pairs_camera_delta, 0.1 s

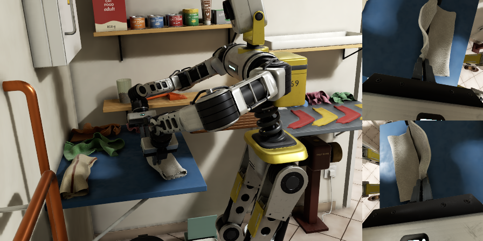R -135 85 1423, 20 94 -26, -96 13 -24, 4. L -84 139 1254, -14 62 78, 95 -14 28, 5. Base. Camera 588, -5 -95 -31

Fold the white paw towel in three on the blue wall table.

R: position x=+9 y=+1 z=+3 rotation rx=-1.9 ry=-6.6 rz=+4.3 grip=+2 | L: position x=+10 y=+1 z=+3 rotation rx=-2.0 ry=+3.5 rz=+7.4 grip=-5
